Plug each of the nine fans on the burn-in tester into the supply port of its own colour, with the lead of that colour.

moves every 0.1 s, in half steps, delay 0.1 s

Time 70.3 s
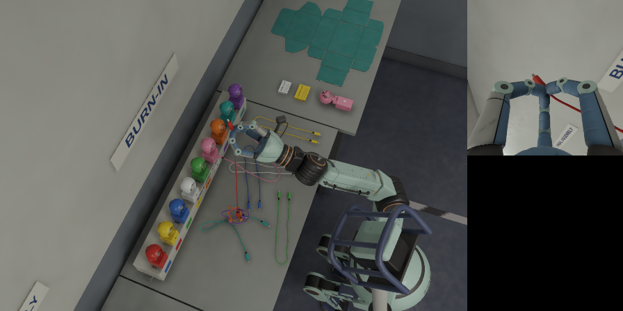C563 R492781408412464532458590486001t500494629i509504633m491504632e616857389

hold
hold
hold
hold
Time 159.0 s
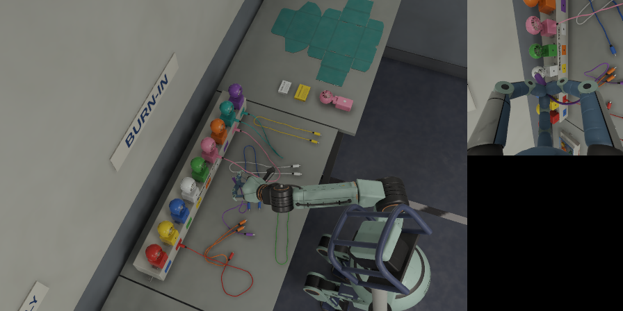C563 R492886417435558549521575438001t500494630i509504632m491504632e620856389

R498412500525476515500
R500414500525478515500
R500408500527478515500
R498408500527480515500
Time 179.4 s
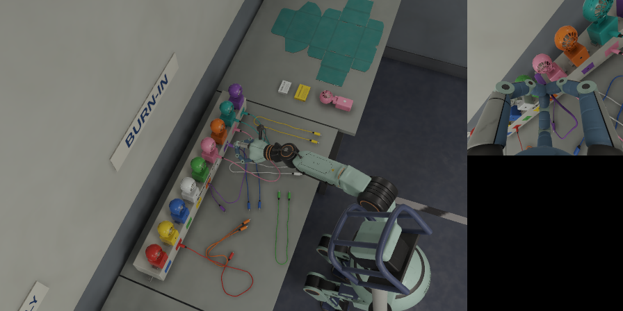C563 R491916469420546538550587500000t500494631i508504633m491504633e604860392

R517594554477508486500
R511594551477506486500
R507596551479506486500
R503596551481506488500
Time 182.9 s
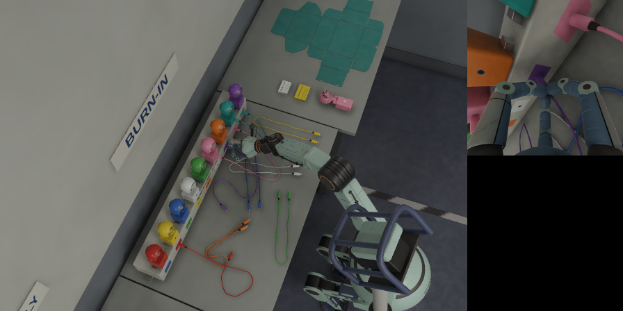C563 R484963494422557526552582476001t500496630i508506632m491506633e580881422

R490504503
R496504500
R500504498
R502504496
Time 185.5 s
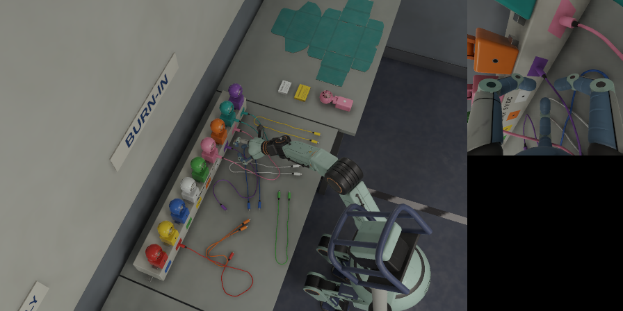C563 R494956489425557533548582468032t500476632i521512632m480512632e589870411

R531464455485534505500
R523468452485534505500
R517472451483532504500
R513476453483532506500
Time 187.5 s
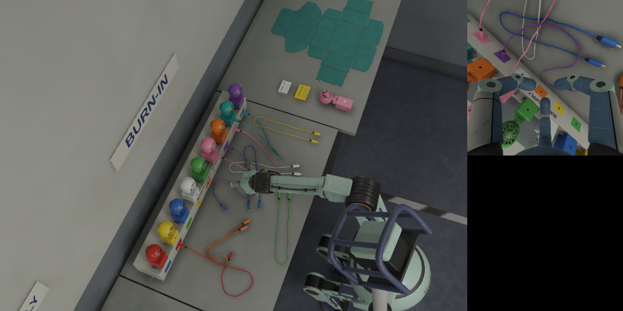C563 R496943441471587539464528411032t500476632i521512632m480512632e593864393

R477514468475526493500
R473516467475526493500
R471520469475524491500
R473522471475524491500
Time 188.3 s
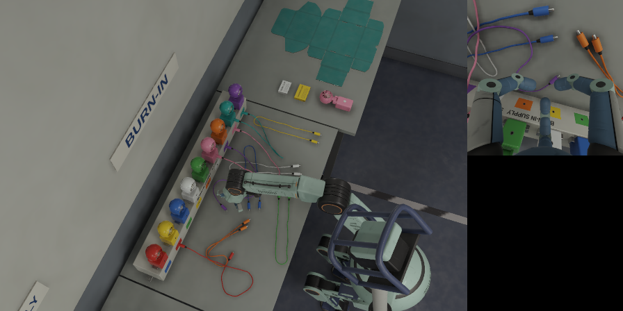C563 R483954426495600509432503427032t500476632i521512632m480512632e570879398

R451560491481516490500
R454562501
R467548505498502500500
R486520503
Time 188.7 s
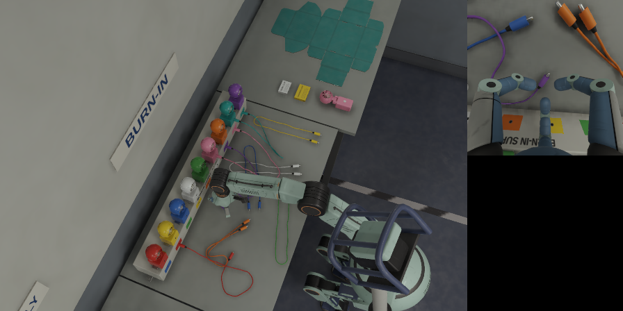C563 R475965425501600500427501432032t500476632i521512632m480512632e557893402

hold
hold
R500500500
hold
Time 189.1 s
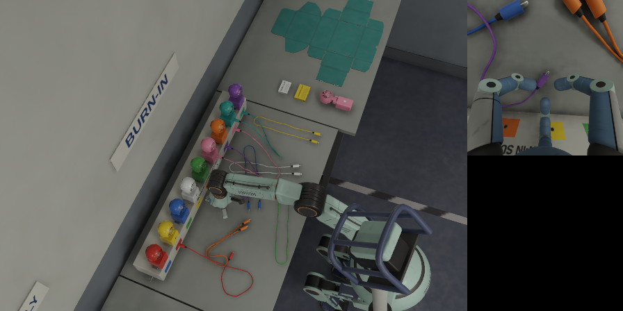C563 R474966426500600500427500432032t500476632i521512632m480512632e557893402

hold
R500500500
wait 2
R502514500500502500500
R502526500
R502528500498502500500
R500522500t500505500i496498500m504497500
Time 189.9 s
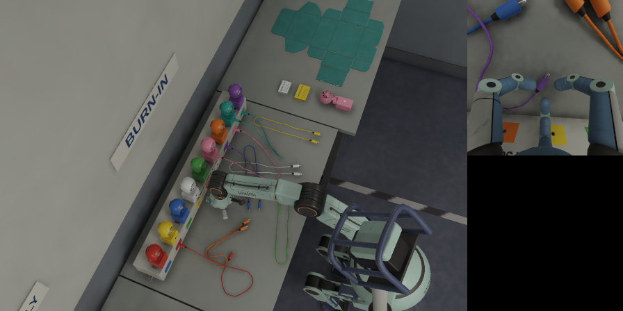C563 R474971426500600500426500433032t500476632i521512632m480512632e557894402

R500518500
R500514500i496498500
R500508500t500503500i496498500m504498500
Rt500503500i496498500m504498500
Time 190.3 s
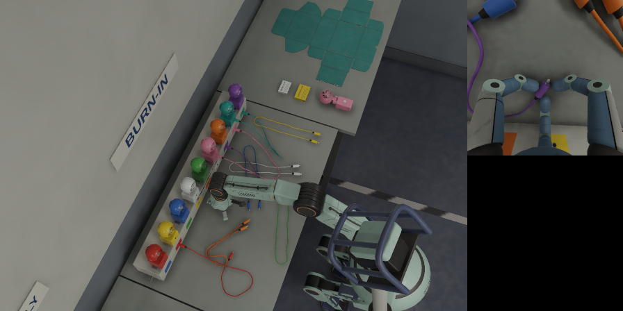C563 R474974426500600499426499433022t500481632i517510632m484509632e557894403

Rt500503500i496498500m504498500
Rt500504500i496498500m504498500
Rt500499500i500499500m501500500
Rt500501499i497498498m503498498
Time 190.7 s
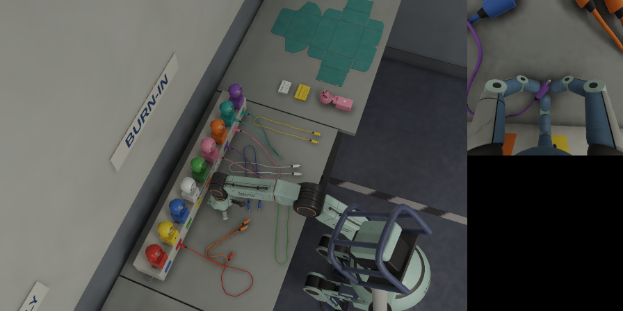C563 R474973426500600499426499433017t500483633i514508633m487508633e557894403

Rt500504497i494496495m506496495
R500498500t500507496i491495494m508495494
R500494500i493495495m506496496
R500490500t500507496i494495496m504496498
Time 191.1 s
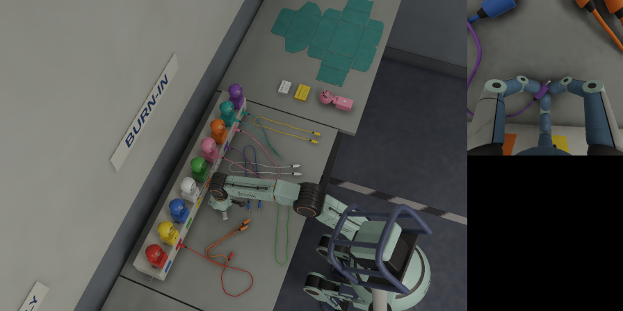C563 R474973426500600499426499433011t500484632i510507630m491507630e557894403

R500488500i495495497m505495497
R500486500
R500488500
R500492500
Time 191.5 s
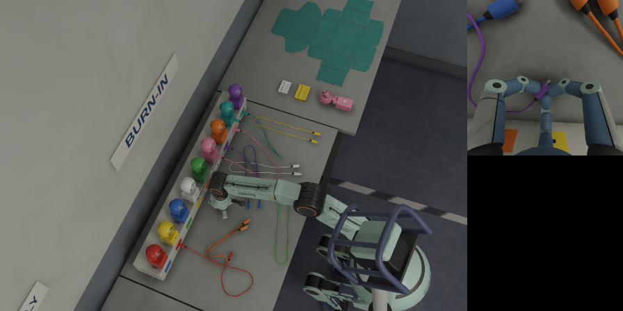C563 R474970426500600499426499433009t500484632i508507630m492507630e557894402

R500496500
hold
hold
R508482499502498502500
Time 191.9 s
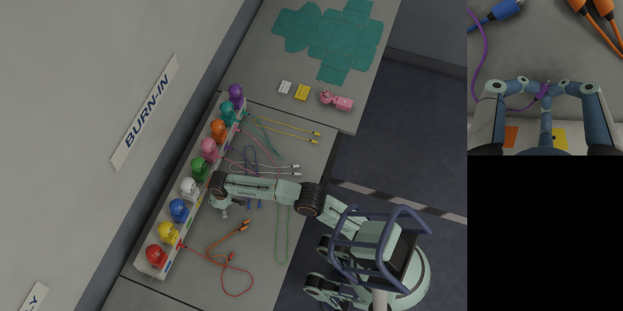C563 R474970426500600499426499433009t500484632i508507630m492507630e557894402

R518464498502492504500
R535458493502484504500
R549466491502480504500
R561474490502478504500
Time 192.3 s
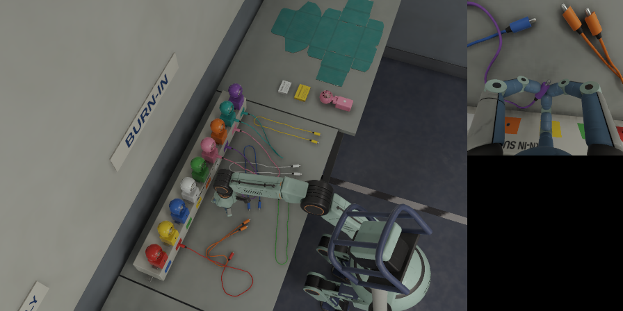C563 R483962424496600501434498424009t500484632i508507630m492507630e566883400

R567480489502476504500
R565486489502476502500
R565492489504478500500
R567498489504478500500
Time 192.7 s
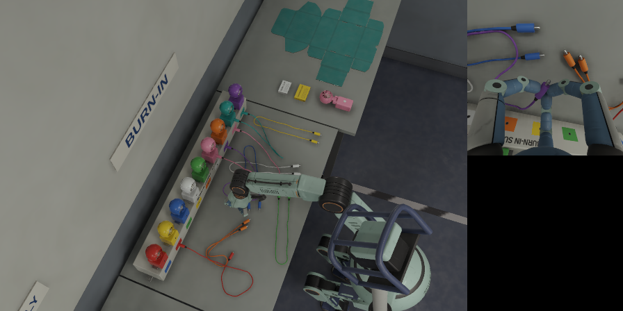C563 R496959422493600502447498415009t500484632i508507630m492507630e580871397

R567502489502478500500
R567506489502478500500
R567512489502480500500
R566518487500482498500
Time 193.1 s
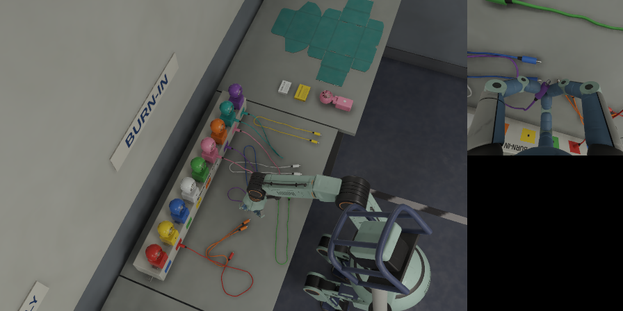C563 R512961419492600502463499407009t500484632i508507630m492507630e592864394

R562524488500484496500
R555532492499486494500
R547540493497490492500
R531542495497496490500
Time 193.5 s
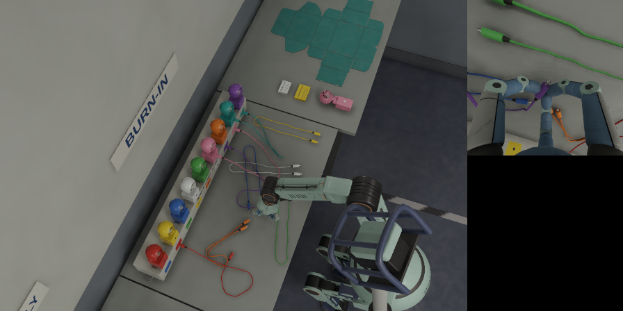C563 R523969417496600500471499404009t500484632i508507630m493507630e597862392

R514536497497500490500i497496497
R506522499t500504497i500498498m500497498
Rt500499500i506501501m494501501
R500500500t500496500i510503502m490503502
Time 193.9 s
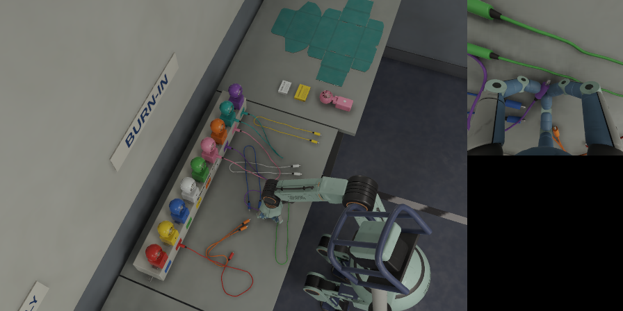C563 R525972417500600499471499404010t500483632i509508630m492507630e595863393

Rt500495501i510503503m489504503
Ri508503502m491503502
Ri503501501m496502501
Rm499500500
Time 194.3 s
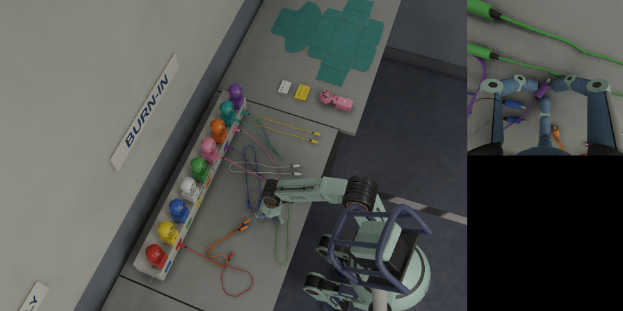C563 R525972417500600499471499404027t500478633i519511632m481511633e595863393

Rm501500500
Rt500501500
R500498500
R500496500
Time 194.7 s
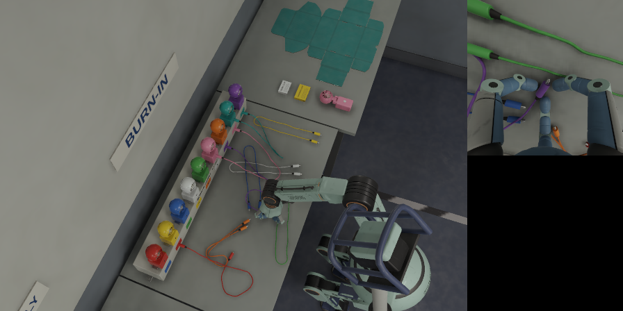C563 R525972417500600499471499404027t500479633i519510632m482511633e595863393

R500492500
R500486500
R500480500
R500474500
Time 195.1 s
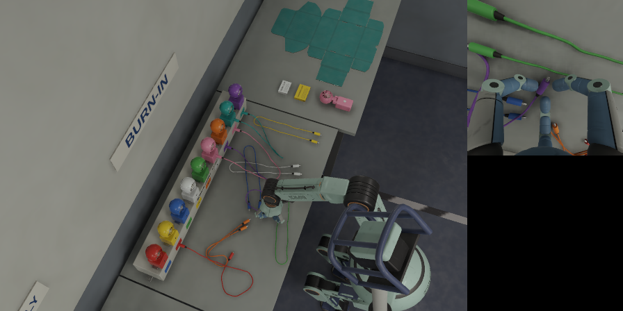C563 R525969417500600499471499404026t500479633i519510632m482511633e596862393

R500472500
R500482500
hold
hold
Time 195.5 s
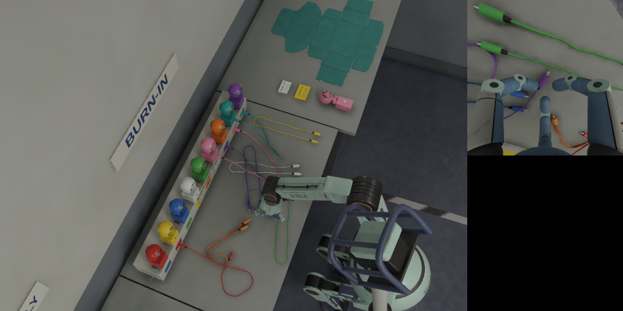C563 R525966417500600499471499404026t500479633i519510632m482511633e598862392

R494482501i499500500
R488466503498500498500t500503498i496498498m504498498
R483472504489498489500t500500499i499500500m501500500
R481486506482496478500t500503498i496498498m504498498
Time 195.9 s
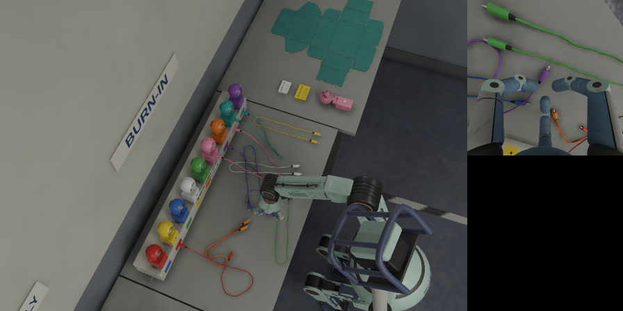C563 R522960418505600494472496404023t500480632i517509632m484510632e596863393

R479498508477496472500t500500501i500500501m500500501
R481504506475496471500
R483508506475496473500
R485510505475496473500
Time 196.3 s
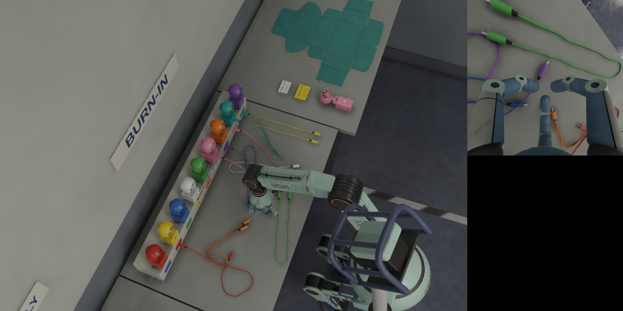C563 R519960418524595479473486405022t500481633i516509632m484510633e580872400

R487516505475494473500m499500500
R487520505474494475500
R490522503476494479500
R494524503480496484500
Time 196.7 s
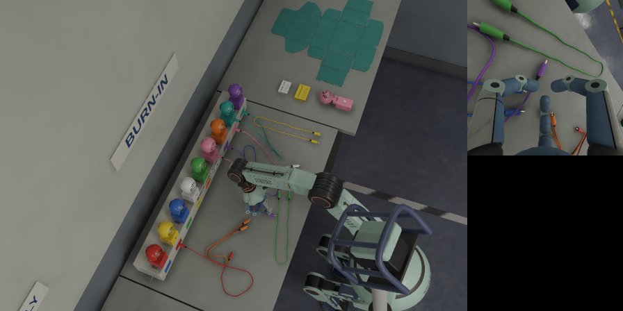C563 R517964419542583464474473407022t500481633i516509632m483510633e567885407

R498514502489498491500
R500506500496500496500
hold
hold
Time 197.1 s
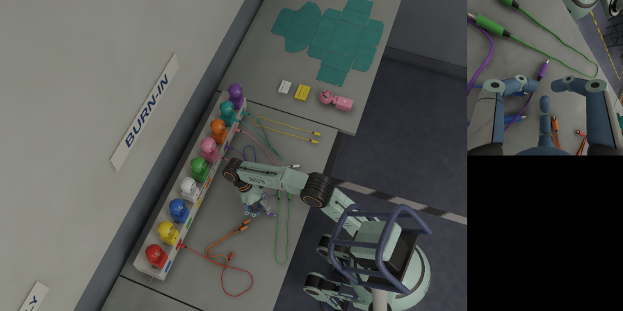C563 R517966419546580460473470409022t500481633i516509632m483510633e564889409

hold
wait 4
R512506499500496500500
R522512500500494500500
R520514498
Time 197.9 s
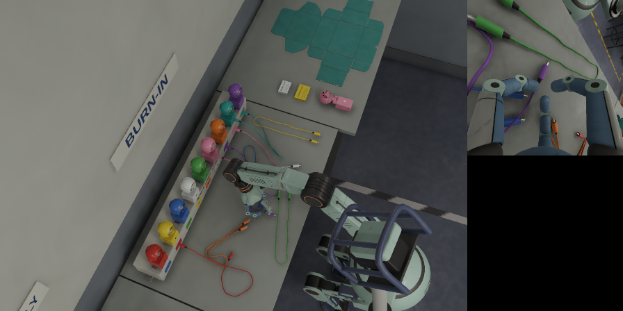C563 R519967419546580461475470408022t500481633i516509632m483510633e565888409

R515514495
R509514495
R504512496t500505500i496498500m504497500
R502512498
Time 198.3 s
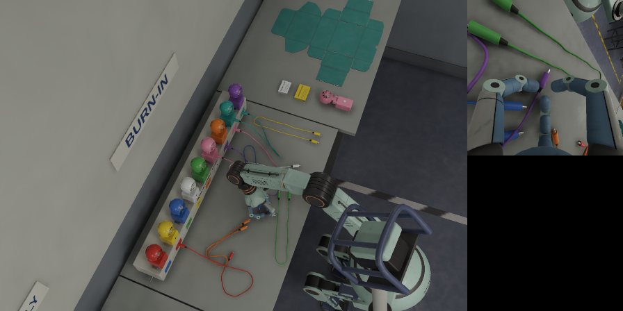C563 R522970418547580461475470408021t500482633i516509633m483509633e566887408

R500512500t500505500i496498500m504498500
Rt500504500i496497500m505498500
R500504500t500504500i496497500m504497500
Rt500504500i496497500m504497500
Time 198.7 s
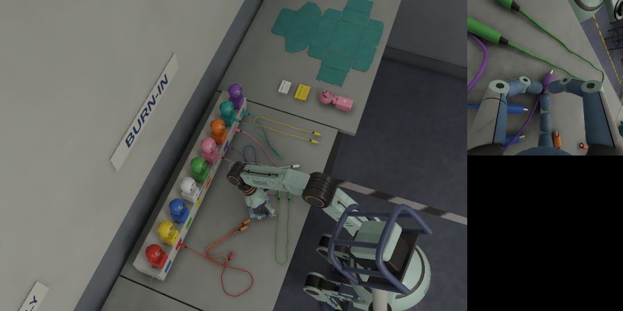C563 R522971418546580462475470408009t500488633i511506633m489507633e565887409

Rt500505500i495498500m504497500
Rt500502498i496498498m503497497
Rt500504497i494497497m506496496
R500502498t500505496
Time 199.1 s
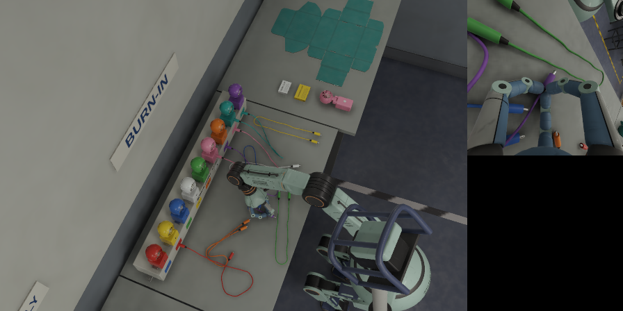C563 R522971418547580461475470408005t500489632i508505631m491506633e565887409

R500500500t500504498
R500496500i496497498m506496495
R502490500t500504497i497498498m506495495
R500482500t500505497i496498498
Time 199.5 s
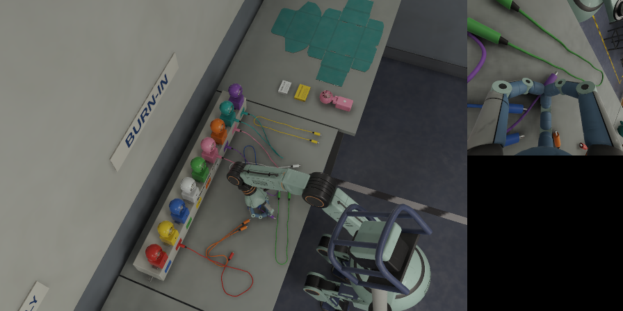C563 R522970418547580461475470408002t500490632i506503630m492506633e566887409

R500478500i495498497m507494494
R500474500t500506497i495497497m508494494
R500472500t500507496i494497496m509493493
R500476500
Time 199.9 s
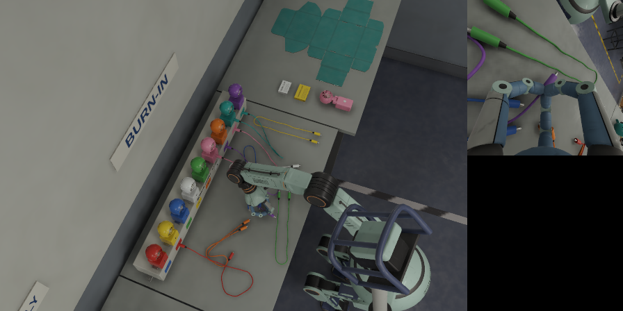C563 R522965418547580461475470408001t500491633i505503630m492506633e567885408

R500484500
R500492500
hold
hold
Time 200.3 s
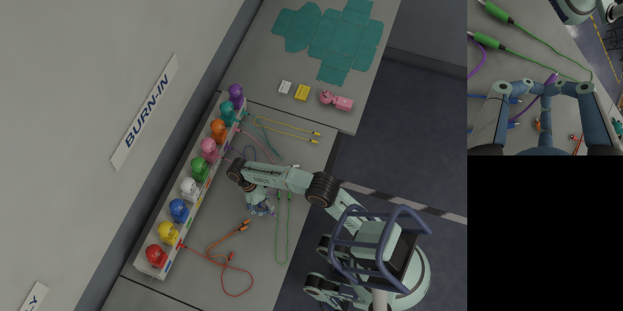C563 R522963418547580461475470408001t500491633i505503630m492506633e567884408

R500492500512504499500
R500484502524508500500
R501480506530510501500
R501480510534514501500
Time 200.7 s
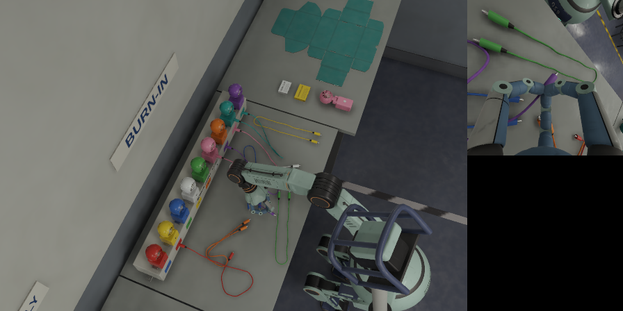C563 R522960419545585471471483406001t500491633i505503631m492506633e570881405

R501480512536516500500
R500480516534516501500
R498484518534516503500
R500484520534516503500
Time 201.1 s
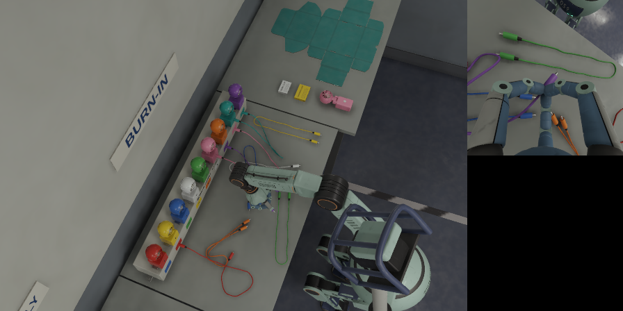C563 R522956423541591491458510410001t500491633i505503631m492506633e575876401

R500484522534518505500
R500486522531518507500
R500486522531518507500
R500488524531518507500
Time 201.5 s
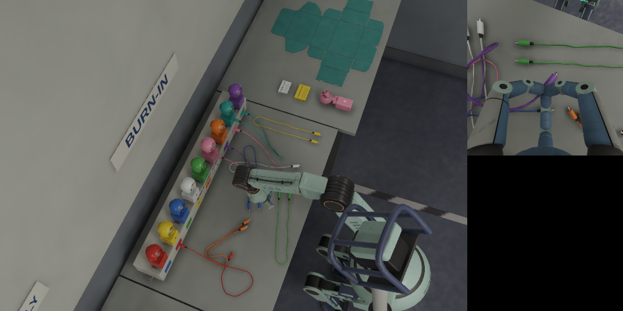C563 R521953429536593508445528421001t500491633i505503631m492506633e579872398

R499490526531520509500
R499488528531520511500
R501488528531518511500
R501490530531518513500
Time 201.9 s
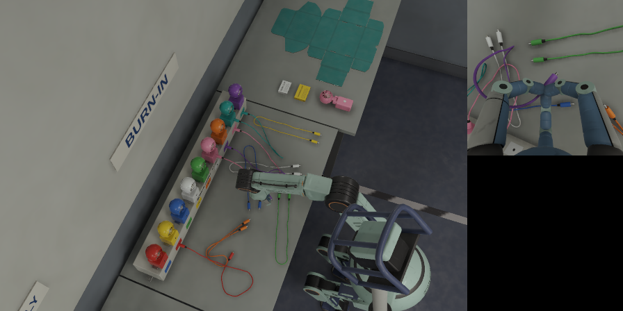C563 R521951436531592525432539438001t500491633i505503631m492506633e582870396

R499490530529520515500
R499490530529520515500
R499490532529518515500
R499490534528518517500
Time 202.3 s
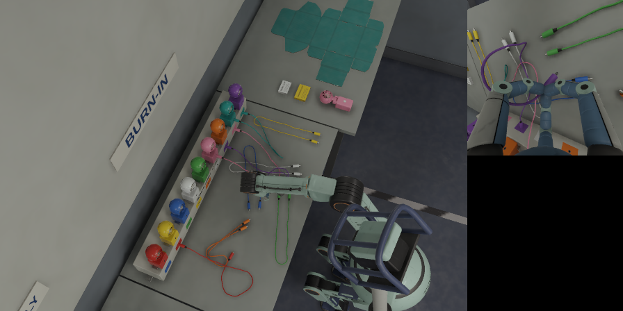C563 R521949442526589538421542456001t500491633i505503631m492506633e585868395

R501492534528518519500
R500492536528518519500
R500492536526518519500
R498490538526516521500
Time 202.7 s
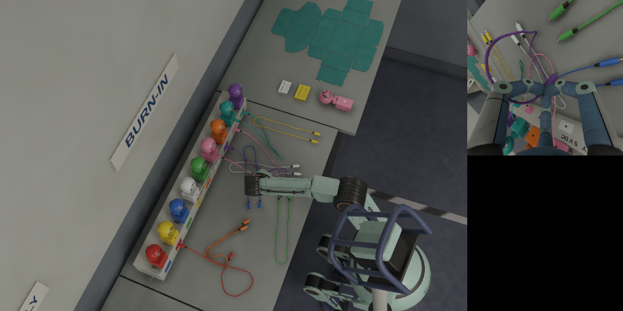C563 R521947451519582554409536478001t500491633i505503631m492506633e588866394

R498492538526516523500
R500492540526516525500
R500492542524516525500
R500492542523514527500
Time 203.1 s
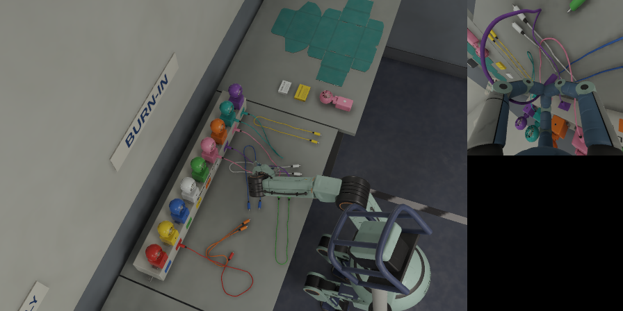C563 R520945460513575565403523493001t500491633i505503631m492506633e589866394

R498494544523514528500
R498494544521514528500
R499492546521514528500
R499494546519512530500
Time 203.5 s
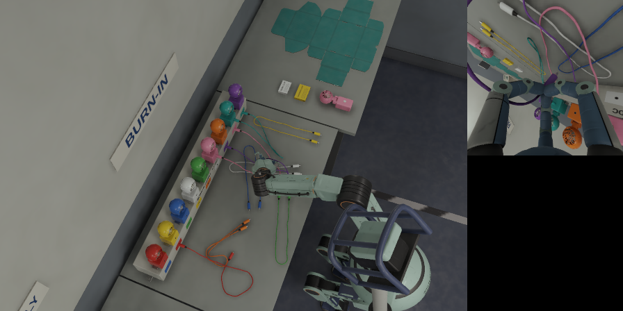C563 R520943470506565575400502506001t500491633i505503631m492506633e590865395

R499494548517510532500
R499494550517510532500
R497494552517510534500t500508494i492496494m511492491
R497494554515510534500t500508495i493496495m510493492
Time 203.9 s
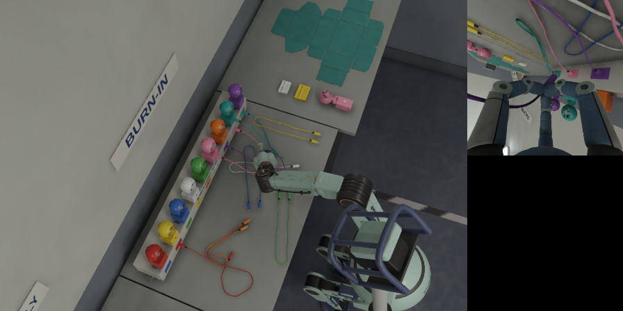C563 R519941483496555584405473514001t500491633i505503630m492506633e590866397

R499494554513508533500t500509494i492495494m511492491
R499496554510506535500i491495493m512491490
R496496556508506537500i492495494m511492491
R496496558508506537500t500510493i490494492m512491489
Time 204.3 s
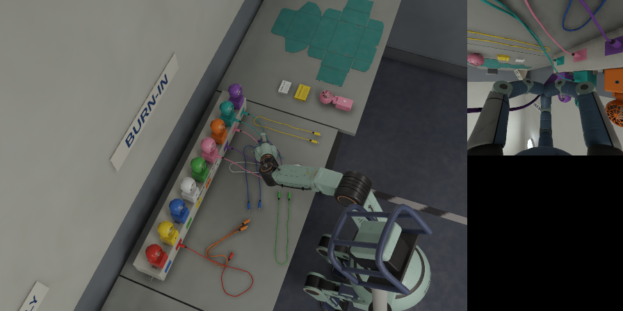C563 R518940493489548587414451516001t500491633i505503631m492506633e590867400

R496496558506506537500m513491489
R496496560504504539500
R496498560502502538500
R496498560500502538500
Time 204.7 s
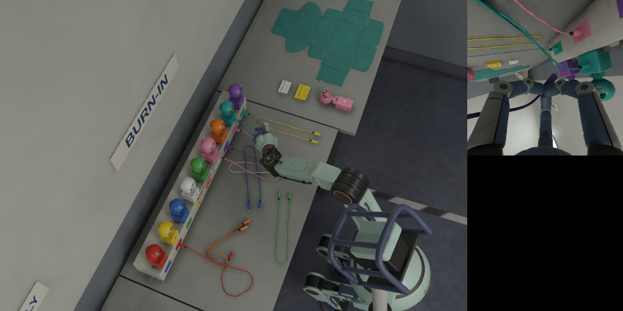C563 R517940507480541589432429517001t500491633i505503631m492506633e588869404

R494498562496502538500
R494498564494502538500
R492502563494502538500
R490502563492500535500
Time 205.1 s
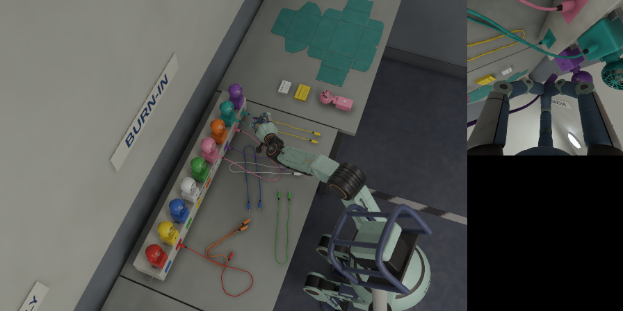C563 R515940521471537588455413522001t500491633i505503631m492506633e586872411

R488504563488500535500
R488508559488500535500
R483512551491498527500
R480516542492498517500
